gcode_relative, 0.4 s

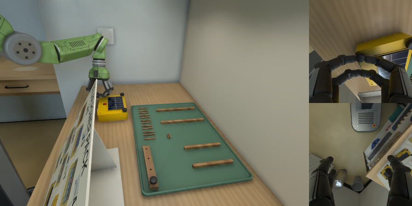R 378 -92 1057, 0 0 -100, 0 100 0, 126, tips 18 -74 147, 18 74 147, -18 74 147, -18 -74 147. L 63 537 849, 16 -20 -97, 79 61 1, 15, tips 18 15 130, 18 -16 130, -18 -6 130, -18 6 130. Base. Camera 744 175 1237, -58 65 -49, 73 68 5

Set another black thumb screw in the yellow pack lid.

T1 G91 G1 X-0.3 Y-0.1 Z0.1
T2 G91 G1 X-13.6 Y-2.7 Z-0.2 A0.3 B0.2 C-44.5 S0.4
